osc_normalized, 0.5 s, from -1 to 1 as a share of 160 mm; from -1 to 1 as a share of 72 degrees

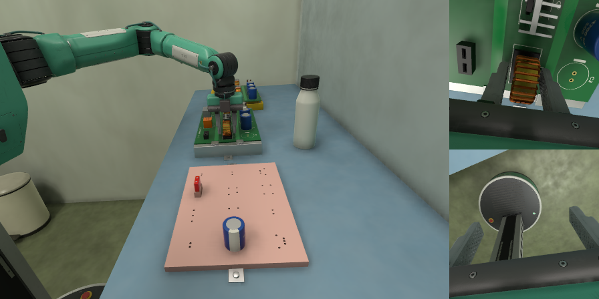R 381 -197 283, 0 0 -100, 0 -100 0, 110. L 579 426 57, 0 0 -100, 98 18 0, 39. Base. Camera 730 -316 380, -19 86 -47, 98 18 -7

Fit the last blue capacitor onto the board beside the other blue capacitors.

[0.002, 0.001, 0.000, 0.000, 0.000, 0.000, -1.00, 0.001, -0.001, 0.135, 0.000, 0.000, 0.000, 0.28, 0.000, 0.000, 0.000]
